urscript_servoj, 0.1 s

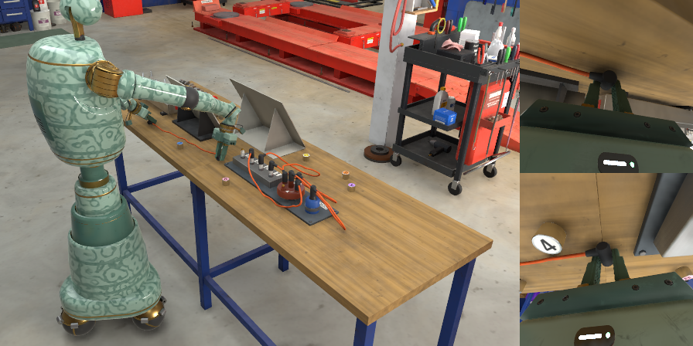R joints 75 11 -113 33 135 -95 -140, 507 -219 18, -35 -6 -94, 18 -98 -1, 21. L joints 8 54 -42 107 13 -59 88, 445 350 19, 70 12 -71, -16 99 1, 21. Torso joints 408. Base. Camera -517 -1945 1038, 51 71 -48, 81 -59 0
servoj([1.3019, 0.1996, -1.9643, 0.5824, 2.3576, -1.6663, -2.4510]) # right
rq_move(206) # right
servoj([0.1468, 0.9443, -0.7402, 1.8719, 0.2318, -1.0240, 1.5294]) # left
rq_move(206) # left
set_torso([0.408])
set_base([0.000, 0.000, 0.0000])

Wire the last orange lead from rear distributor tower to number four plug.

servoj([1.3071, 0.2083, -1.9647, 0.5989, 2.3565, -1.6655, -2.4445]) # right
rq_move(255) # right
servoj([0.1477, 0.9466, -0.7388, 1.8762, 0.2363, -1.0275, 1.5289]) # left
rq_move(255) # left
